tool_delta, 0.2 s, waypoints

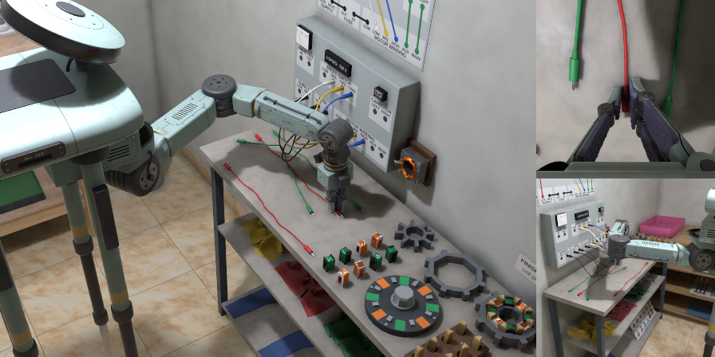R 199 1205 1402, 6 100 4, 84 -7 53, 10. Base. Camera 1223, 1 62 78, 100 -1 0

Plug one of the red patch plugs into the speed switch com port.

R496496487499500497490 B500500500
